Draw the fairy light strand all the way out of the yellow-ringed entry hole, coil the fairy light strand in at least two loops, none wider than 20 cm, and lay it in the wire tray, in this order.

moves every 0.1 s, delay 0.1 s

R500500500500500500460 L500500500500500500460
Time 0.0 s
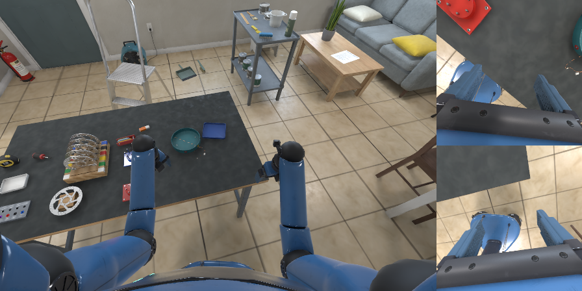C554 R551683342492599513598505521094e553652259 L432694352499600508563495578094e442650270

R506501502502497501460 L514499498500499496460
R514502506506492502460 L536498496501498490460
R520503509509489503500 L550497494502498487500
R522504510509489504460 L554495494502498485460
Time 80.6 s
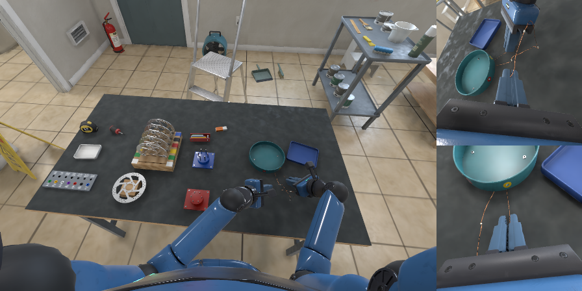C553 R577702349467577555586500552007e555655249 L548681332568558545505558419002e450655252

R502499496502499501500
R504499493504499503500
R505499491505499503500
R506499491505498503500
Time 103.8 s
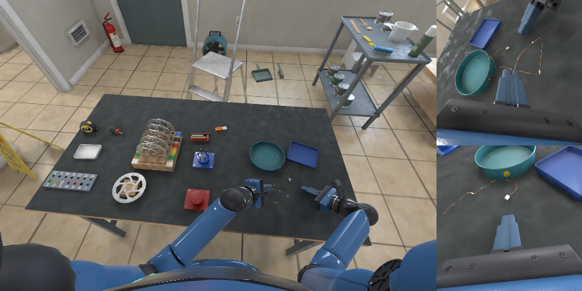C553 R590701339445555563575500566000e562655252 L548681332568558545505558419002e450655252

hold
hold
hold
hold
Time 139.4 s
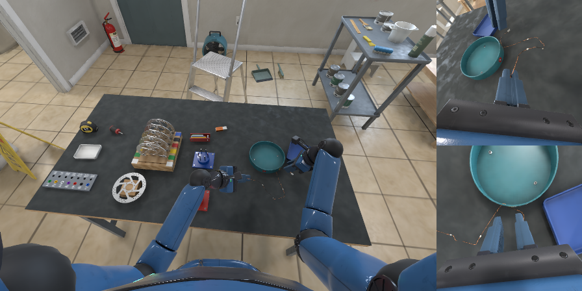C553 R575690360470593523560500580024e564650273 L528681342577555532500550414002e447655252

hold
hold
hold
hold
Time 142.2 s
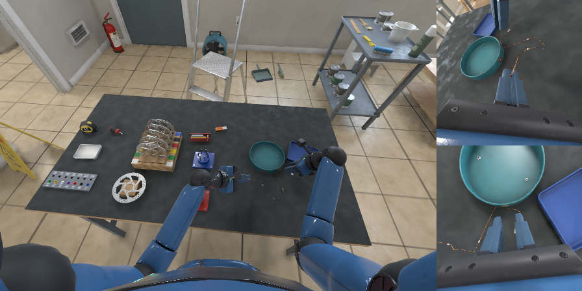C553 R577692360469589535573498568024e563651268 L528681342577555532500550414002e447655252

R509506499506515505500
R508507499506515505500
R508508500506514504500
R505511499504510503500
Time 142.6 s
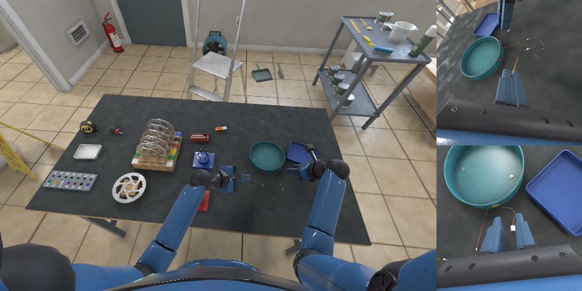C553 R581695359472583549587500550024e561653261 L528681342577555532500550414002e447655252

R502512499502505502500
R501507500
hold
R500500500
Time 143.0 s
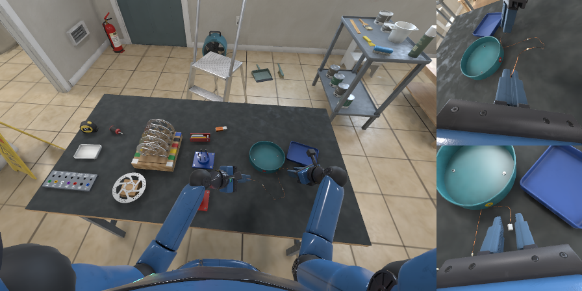C553 R582699360474581553590501544024e560654258 L528681342577555532500550414002e447655252

hold
hold
hold
hold
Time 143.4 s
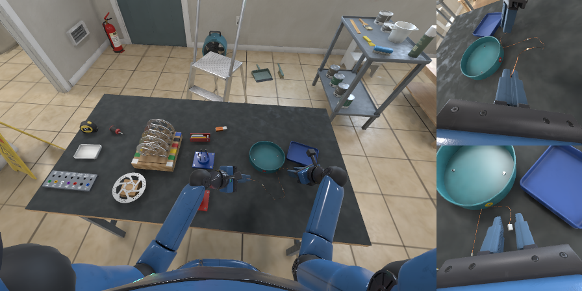C553 R582699359474581553590500544024e560654258 L528681342577555532500550414002e447655252

hold
hold
hold
hold
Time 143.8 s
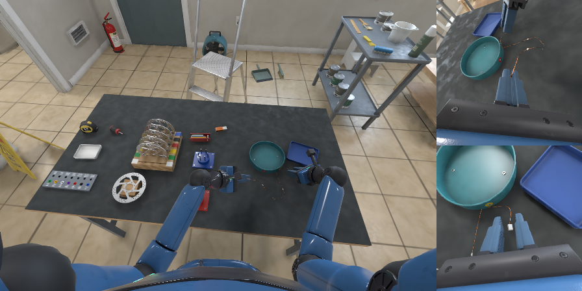C553 R582699359474581553590500544024e560654258 L528681342577555532500550414002e447655252

hold
hold
hold
hold
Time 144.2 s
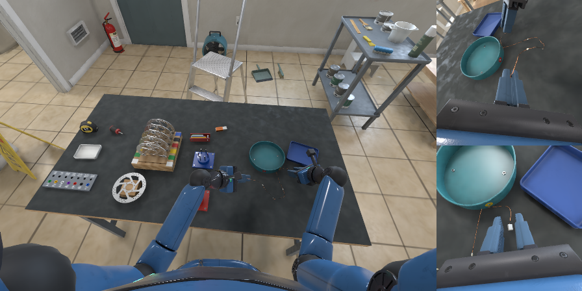C553 R582699359474581553590500544024e560654258 L528681342577555532500550414002e447655252

hold
hold
hold
hold
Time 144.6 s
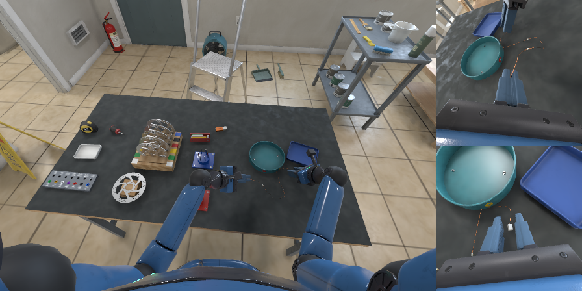C553 R582699359474581553590500544024e560654258 L528681342577555532500550414002e447655252

hold
hold
hold
hold
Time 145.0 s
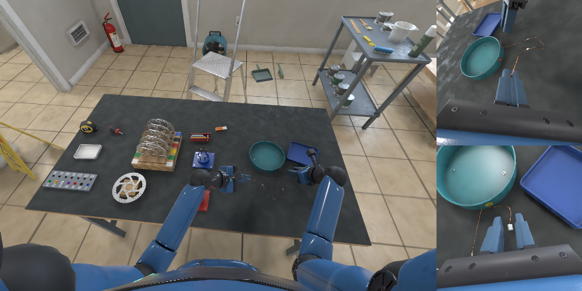C553 R582699359474581553590500544024e560654258 L528681342577555532500550414002e447655252

hold
hold
hold
hold
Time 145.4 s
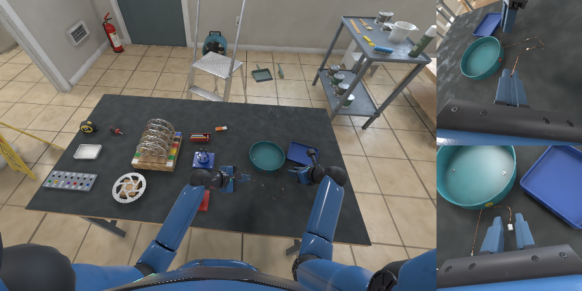C553 R582699359474581553590500544024e560654258 L528681342577555532500550414002e447655252

hold
hold
hold
hold
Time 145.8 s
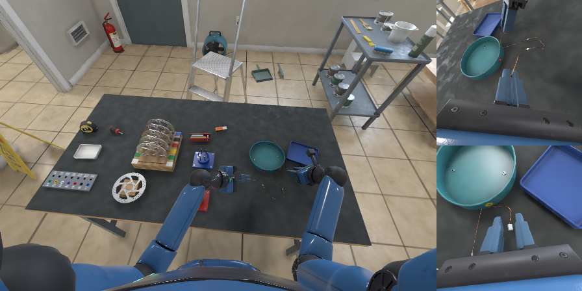C553 R582699359474581553590500544024e560654258 L528681342577555532500550414002e447655252

hold
hold
hold
hold
